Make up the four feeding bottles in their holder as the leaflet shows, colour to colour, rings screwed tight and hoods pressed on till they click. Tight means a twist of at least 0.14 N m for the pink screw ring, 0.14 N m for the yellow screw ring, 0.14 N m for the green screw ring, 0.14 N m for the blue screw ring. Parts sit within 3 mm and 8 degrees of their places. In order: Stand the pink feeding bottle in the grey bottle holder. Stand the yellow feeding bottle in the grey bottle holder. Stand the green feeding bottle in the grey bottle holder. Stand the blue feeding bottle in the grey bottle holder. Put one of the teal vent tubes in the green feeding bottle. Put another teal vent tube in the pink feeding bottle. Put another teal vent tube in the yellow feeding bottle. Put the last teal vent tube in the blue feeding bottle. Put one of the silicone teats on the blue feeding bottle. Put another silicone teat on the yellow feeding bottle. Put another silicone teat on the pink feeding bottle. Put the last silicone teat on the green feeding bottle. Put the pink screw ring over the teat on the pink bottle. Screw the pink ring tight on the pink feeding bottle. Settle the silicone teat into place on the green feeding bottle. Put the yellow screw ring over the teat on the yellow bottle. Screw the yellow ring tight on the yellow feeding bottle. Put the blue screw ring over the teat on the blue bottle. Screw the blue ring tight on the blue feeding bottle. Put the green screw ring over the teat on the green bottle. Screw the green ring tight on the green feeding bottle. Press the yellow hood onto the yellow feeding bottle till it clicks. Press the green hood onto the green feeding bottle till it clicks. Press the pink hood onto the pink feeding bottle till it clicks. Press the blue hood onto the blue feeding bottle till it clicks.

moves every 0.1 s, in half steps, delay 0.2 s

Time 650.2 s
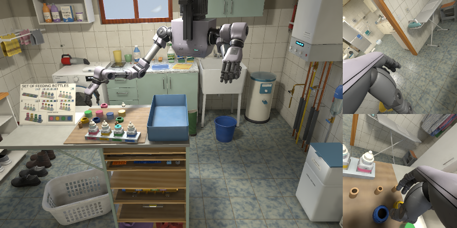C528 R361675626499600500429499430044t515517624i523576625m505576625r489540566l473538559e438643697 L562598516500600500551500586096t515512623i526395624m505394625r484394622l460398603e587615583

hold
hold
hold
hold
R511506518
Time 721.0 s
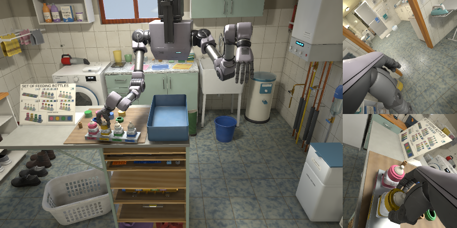C528 R390690572500600500417500555052t515512625i523579625m505579626r488543556l472540551e439650635 L579598518500600500519500598096t515512623i526395624m505394625r484394622l460398603e580615588

R500492500500496500500t500498500i500503500m500504500
R500476500500490500500t500498500i500504500m500504500r500498506l500499504
R498460506500478500500t500499500i500503500m500503500r500499505l500499504
R489448519500462500500r500499505l500499504
R475458542500450500500l500499503
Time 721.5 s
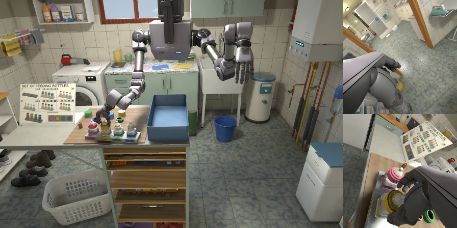C528 R390685572500600500412500548064t516507625i524586625m505586626r489540562l473539556e440651636 L578598517500600500519500598096t515512623i526395624m505394625r484394622l460398603e580615588

R461492567500444500500r500500502
R451522585502444501500
R446536594502442501500l500500501
R445536592500442500500
R445538595500442500500
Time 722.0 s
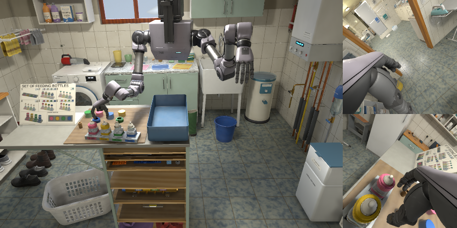C528 R380684590500600500400500501066t515506625i524587625m505587626r489540566l473538559e432661663 L579598518500600500519500598096t515512623i526395624m505394625r484394622l460398603e580615588

R445538595500442500500
R445540595500442500500
R445538592500444500500
R447536589498446499500
R458536574500454497500
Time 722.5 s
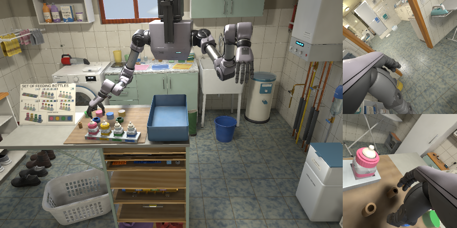C528 R366694614499600501413499450067t515506625i524587625m505587626r489540566l473538560e402649708 L578598518500600500519500598096t515512623i526395624m505394625r484394622l460398603e580615588

R474536549500470497500
R486532525498486499500
R494518510498496499500
R496504502
hold
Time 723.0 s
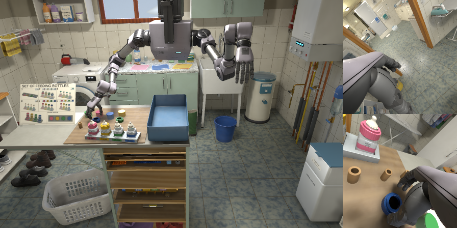C528 R359702626500600501428500431067t515506625i524587625m505587626r489540566l473538560e386629721 L579598518500600500519500598096t515512623i526395624m505394625r484394622l460398603e580615588

hold
hold
R498512499
R498526499499498502500
R500532500
R499530502t500501500i500498500m500498500
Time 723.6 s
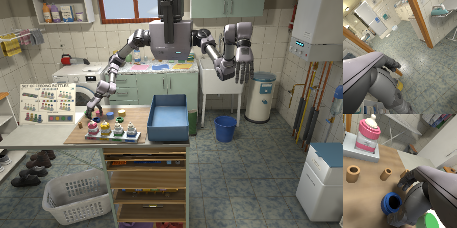C528 R359704625500600500428500430067t515506625i524587625m505587626r489540566l473538560e389632721 L578598517500600500519500598096t515512623i526395624m505394625r484394622l460398603e580615588

R497520500t500505500i500495500m500495500
Rt500508500i499492500m500491500
Rt500510500i499490500m500490500
R500500500t500510500i500495500m500495500
Rt500498500i500499500m500499500
